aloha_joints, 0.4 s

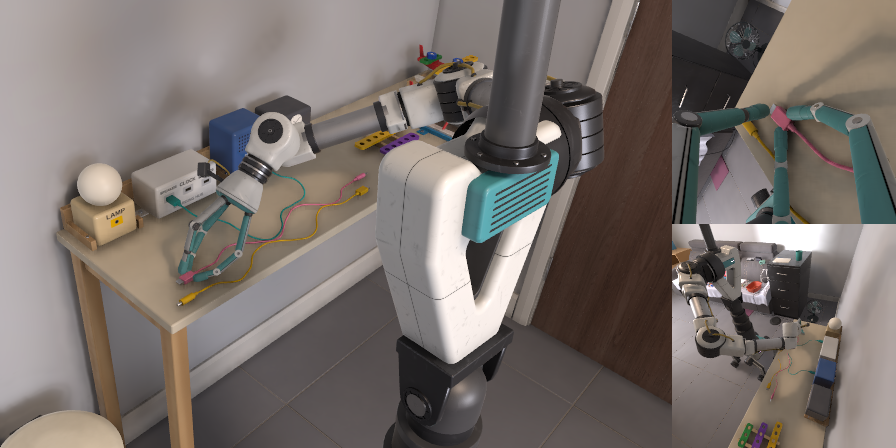R joints 75 38 -99 86 -57 43 -76, 524 69 13, -9 72 -69, 9 -68 -72, 21, tips 0 -25 200, 12 3 200, -13 3 200. Torso joints 284. Base. Camera -318 578 831, 56 -59 -58, -68 -73 8
[1.300, 0.668, -1.726, 1.497, -0.992, 0.748, -1.319, 0.12, 0.000, -0.025, 0.200, 0.012, 0.003, 0.200, -0.013, 0.003, 0.200, 0.284, 0.000, 0.000, 0.000]

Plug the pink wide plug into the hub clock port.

[1.337, 0.685, -1.731, 1.537, -1.008, 0.746, -1.259, 0.04, 0.000, -0.025, 0.200, 0.001, 0.005, 0.198, -0.002, 0.006, 0.197, 0.284, 0.000, 0.000, 0.000]
